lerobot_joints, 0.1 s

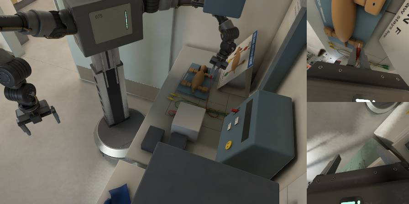R joints -37 125 18 117 -56 14 138, 419 -474 1129, 0 0 -100, 0 100 0, 110. L joints 80 78 -116 84 -43 30 47, 397 535 940, 10 -49 -86, 81 55 -22, 11. Torso joints 880. Base. Camera 1100 -346 1873, -56 35 -75, 52 86 1
{"right_j1.pos": -36.8, "right_j2.pos": 125.4, "right_j3.pos": 17.9, "right_j4.pos": 116.7, "right_j5.pos": -56.2, "right_j6.pos": 14.5, "right_j7.pos": 138.0, "right_grip.pos": 100, "left_j1.pos": 79.9, "left_j2.pos": 77.8, "left_j3.pos": -116.4, "left_j4.pos": 83.6, "left_j5.pos": -43.4, "left_j6.pos": 30.2, "left_j7.pos": 47.0, "left_grip.pos": 10, "t1.pos": 880.1, "forward.pos": 0.0, "left.pos": 0.0, "turn_left.pos": 0.0}

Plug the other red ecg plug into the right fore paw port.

{"right_j1.pos": -36.9, "right_j2.pos": 125.5, "right_j3.pos": 17.9, "right_j4.pos": 116.5, "right_j5.pos": -56.2, "right_j6.pos": 14.5, "right_j7.pos": 137.9, "right_grip.pos": 100, "left_j1.pos": 69.9, "left_j2.pos": 82.8, "left_j3.pos": -115.6, "left_j4.pos": 79.1, "left_j5.pos": -24.6, "left_j6.pos": 43.7, "left_j7.pos": 45.2, "left_grip.pos": 0, "t1.pos": 880.2, "forward.pos": 0.1, "left.pos": 0.0, "turn_left.pos": 0.0}
